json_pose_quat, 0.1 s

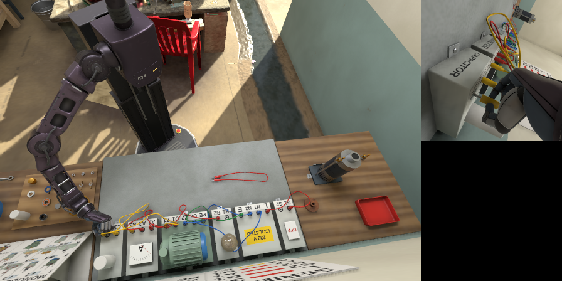R 445 -519 85, 82 -46 -35, 50 86 4, 2, tips 13 27 90, 16 45 92, 6 38 52, -9 36 47, -18 35 43. Base. Camera 738 -250 1026, -32 33 -89, 67 74 3
{"arm": {"position": [0.445, -0.519, 0.085], "rotation": [0.554, 0.226, 0.791, -0.132], "gripper": 0.002, "thumb": [0.013, 0.027, 0.090], "index": [0.016, 0.045, 0.092], "middle": [0.006, 0.038, 0.052], "ring": [-0.009, 0.036, 0.047], "little": [-0.018, 0.035, 0.043]}, "base": [0.000, 0.000, 0.000]}

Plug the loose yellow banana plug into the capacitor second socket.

{"arm": {"position": [0.444, -0.520, 0.078], "rotation": [0.550, 0.227, 0.793, -0.130], "gripper": 0.000, "thumb": [0.016, 0.049, 0.075], "index": [0.023, 0.019, 0.065], "ring": [-0.009, 0.035, 0.047], "little": [-0.018, 0.034, 0.044]}}
